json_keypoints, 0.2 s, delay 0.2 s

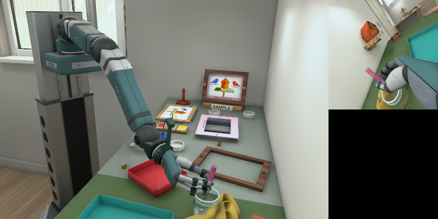R 891 -64 109, 84 51 -21, 48 -86 -16, 10, tips 15 34 125, 24 58 125, 6 59 125. Base. Camera 1226 -539 507, -68 65 -34, 69 72 0
{"arm": {"points": [790.7, -125.1, 134.2, 883.8, -51.4, 111.5, 898.2, -77.1, 106.8], "thumb": [15.1, 33.8, 124.6], "index": [23.6, 58.3, 125.3], "middle": [5.9, 59.0, 124.9]}, "base": [0.0, 0.0, 0.000]}

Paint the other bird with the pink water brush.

{"arm": {"points": [785.9, -129.7, 134.3, 882.0, -61.1, 110.8, 891.5, -78.5, 107.7], "thumb": [15.5, 39.9, 123.2], "index": [23.5, 55.8, 124.7], "middle": [5.8, 56.7, 124.0]}, "base": [0.2, 0.0, 0.000]}
